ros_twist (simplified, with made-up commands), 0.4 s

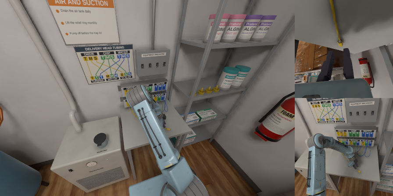R 507 -139 55, -26 -44 -86, 86 -51 0, 22. Camera 24 160 735, 77 -23 -59, -29 -96 0

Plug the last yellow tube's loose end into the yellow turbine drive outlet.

twist: {linear: {x: -0.018, y: -0.036, z: -0.007}, angular: {x: -0.04, y: 0.03, z: -0.25}}
gripper: {position: 0.022}
